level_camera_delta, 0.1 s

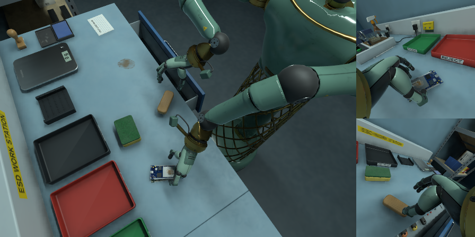R -13 528 381, -21 95 -24, -93 -11 36, 55, tips 12 6 105, 17 73 106, 4 73 105. L -11 603 118, -53 85 -1, -2 0 100, 39, tips 13 -4 96, 12 -75 97, 5 -37 62. Camera 645, 2 90 43, 100 -2 0

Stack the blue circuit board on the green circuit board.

R500500500500500500501t500499500i500500500m500500500 L529471509500500500507t500506507i500495508m500500500
